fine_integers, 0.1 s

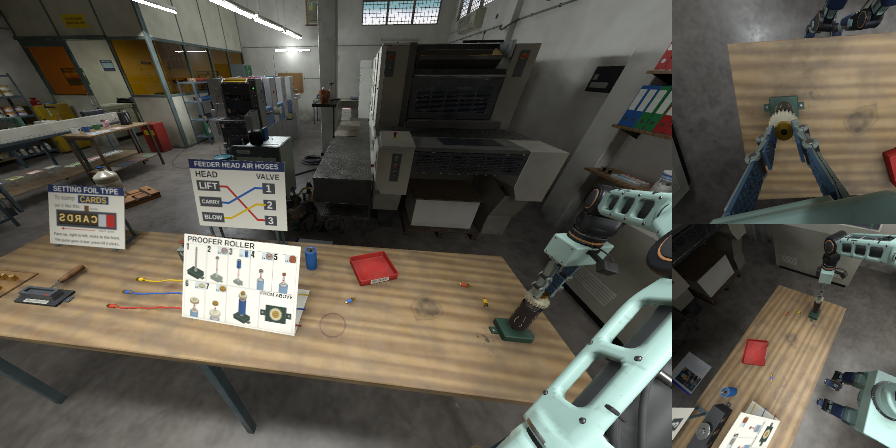R 495 -395 218, 0 0 -100, -20 98 0, 28. Base. Camera 8 145 730, 82 9 -56, 11 -99 0
49458,-39541,21816,-3213,31235,-21,2803,0,0,0

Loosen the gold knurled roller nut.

49448,-39449,21901,-10415,29619,-15,109,-7,-24,-2
